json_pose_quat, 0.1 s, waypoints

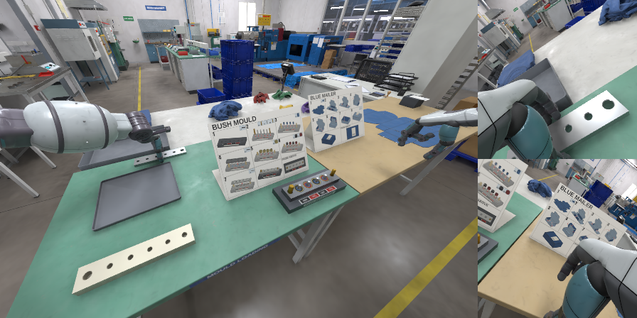R 771 -595 1034, 0 1 -100, 90 43 0, 41, tips 21 16 154, 21 100 155, 9 54 93. L 842 475 872, 1 -1 -100, -86 -52 0, 64, tips 21 -15 153, 30 -100 155, 6 -100 155. Base. Head 5 39. Camera 230 8 1374, 77 7 -63, 9 -100 0
{"right": {"position": [0.771, -0.595, 1.034], "rotation": [0.002, -0.533, -0.846, -0.003], "gripper": 0.041, "thumb": [0.021, 0.016, 0.154], "index": [0.021, 0.100, 0.155], "middle": [0.009, 0.054, 0.093]}, "left": {"position": [0.842, 0.475, 0.872], "rotation": [0.001, 0.871, -0.492, 0.007], "gripper": 0.064, "thumb": [0.021, -0.015, 0.153], "index": [0.030, -0.100, 0.155], "middle": [0.006, -0.100, 0.155]}, "base": [0.000, 0.000, 0.000], "head": [0.095, 0.685]}

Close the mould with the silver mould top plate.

{"right": {"rotation": [-0.003, -0.531, -0.848, -0.001]}, "left": {"position": [0.842, 0.474, 0.865], "rotation": [0.000, 0.871, -0.491, 0.002], "thumb": [0.022, -0.015, 0.153]}}
